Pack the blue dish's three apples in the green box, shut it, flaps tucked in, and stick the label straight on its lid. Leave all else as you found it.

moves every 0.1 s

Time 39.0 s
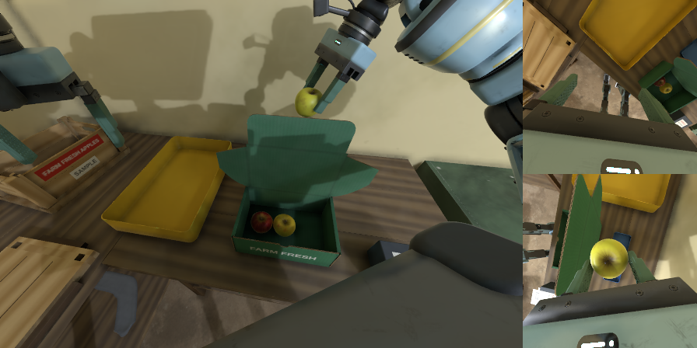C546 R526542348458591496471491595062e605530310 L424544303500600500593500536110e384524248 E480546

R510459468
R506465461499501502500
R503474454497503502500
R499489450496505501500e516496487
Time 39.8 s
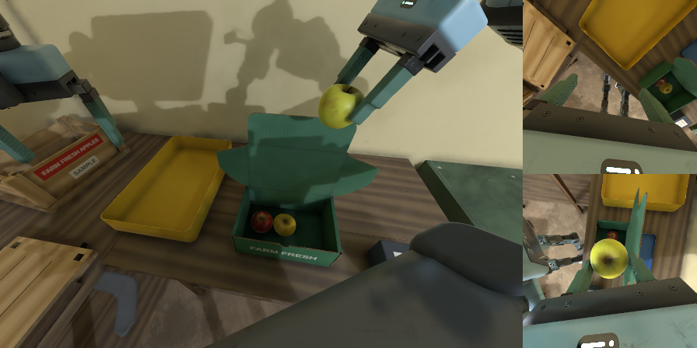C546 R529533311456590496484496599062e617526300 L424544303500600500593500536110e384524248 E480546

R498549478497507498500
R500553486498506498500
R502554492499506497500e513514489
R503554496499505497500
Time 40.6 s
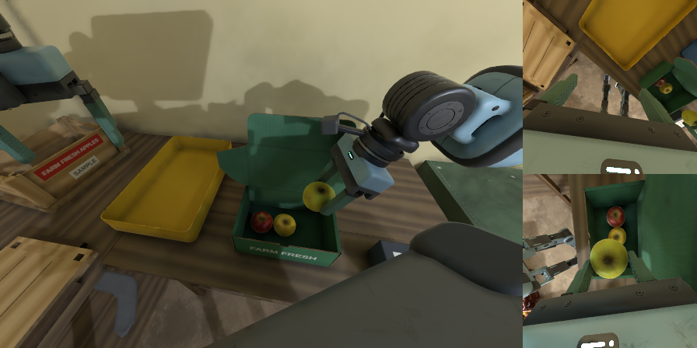C546 R530580305462593500501500600062e626541293 L424544303500600500593500536110e384524248 E480546

R504553505500504497500
R503551504501503498500
R503550504501502498500e501511500
R503547502e498511501
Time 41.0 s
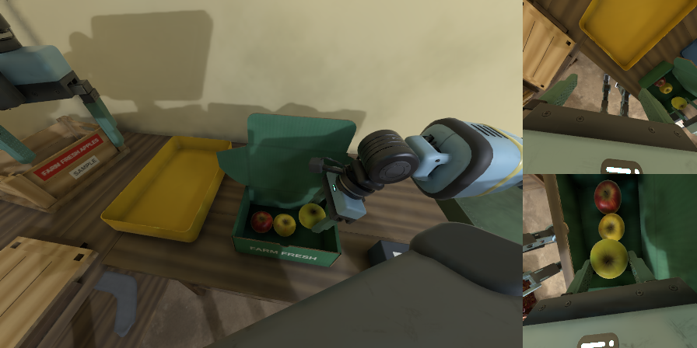C546 R531599306465594502505500600062e627547293 L424544303500600500593500536110e384524248 E480546

R501543501e496511503
R501534500
R501523500
R501511500
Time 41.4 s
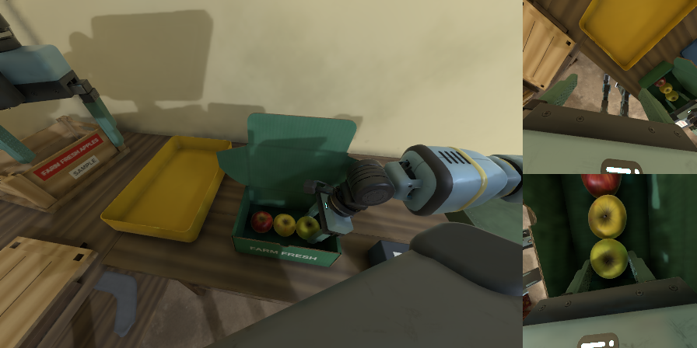C546 R531616307466594502506500600062e626551293 L424544303500600500593500536110e384524248 E480546

R500503500500500500517
hold
hold
hold
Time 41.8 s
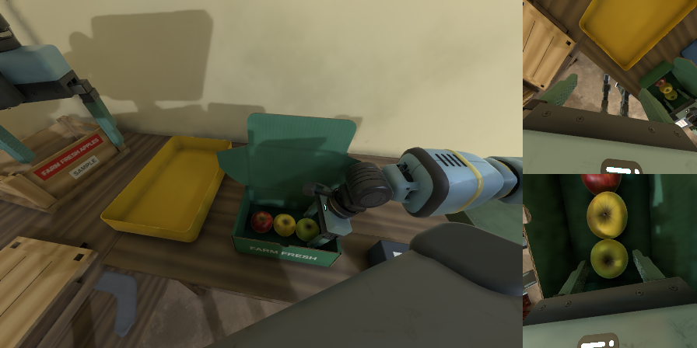C546 R531618307466594502506500600079e626552294 L424544303500600500593500536110e384524248 E480546

hold
hold
R500482500 L510508504499498493460e499498498
R499463499499500499500 L523516508498495485460e498499497
R499453497497499499500 L538522512497490476460e498509501
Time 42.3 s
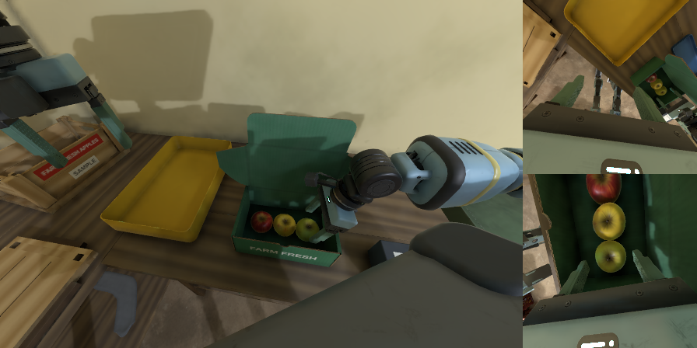C546 R531610307466594502506500600079e626549293 L429547304511599499591490539089e384523247 E480546

R499450494495498498500 L549523515495487468460e497524506
R499450491492497497500 L551518517494485466460e499532508
R499452486488495495460 L547511517493484468462e500539508
R501451484487494494460 L545499518492483468500
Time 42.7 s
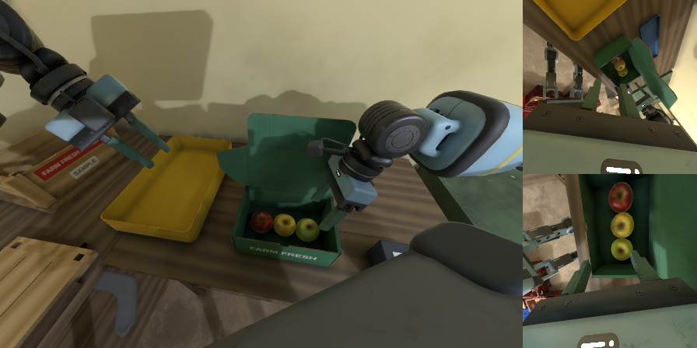C546 R532586302472595487501513599064e624543296 L452555313559580499564454562024e384535251 E480546

R505455484488495494460 L542496520490481468500
R513455489493498495466 L537490523490480468500
R522456496499501497500 L532486525489480469500
R530460504506503499500 L526483526488480471500
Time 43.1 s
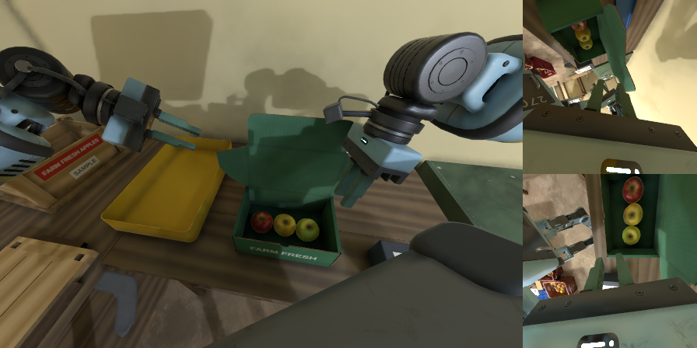C546 R537569298479596480500521598022e623537296 L465551322586551509524445580022e385549253 E480546

R534465511510505500500 L520481528488481473500
R536473521511507501500 L514481530489481474500
R536484530510507503500 L509482532488480476500e503514501
R533496538508506505500 L503482535486479475500e503511501
